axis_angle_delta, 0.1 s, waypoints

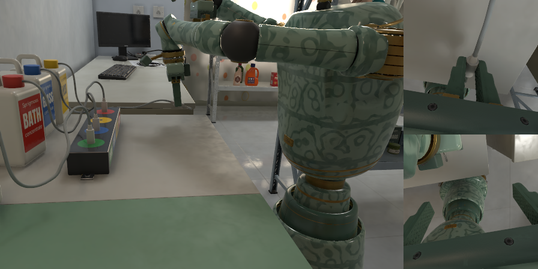R 422 -159 245, 0 0 -100, 0 -100 0, 110. L 495 -104 73, -12 2 -99, -9 -100 -1, 15. Camera 655 841 296, -23 -92 -32, -97 23 5

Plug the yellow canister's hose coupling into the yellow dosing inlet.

right position: 0.0 0.0 0.0
left position: 3.7 2.3 1.5; rotation: -0.08 -1.00 0.04 13.9; gripper: 0.0
